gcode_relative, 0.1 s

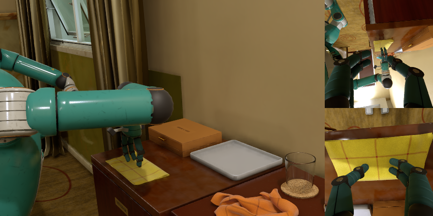R 455 1 32, 0 0 -100, 2 100 0, 46, tips 0 -32 145, 12 31 146, -12 31 147. L 406 290 121, 10 -82 -57, 99 0 17, 37, tips 0 27 145, 12 -26 146, -12 -26 147. Base. Camera -37 -1070 520, 48 84 -26, 85 -51 -7

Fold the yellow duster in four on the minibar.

T1 G91 G1 X0.7 Y-0.3 Z-2.3 A0.0 B0.0 C0.0 S46.2
T2 G91 G1 X0.0 Y0.0 Z0.0 A0.0 B0.0 C0.0 S36.2
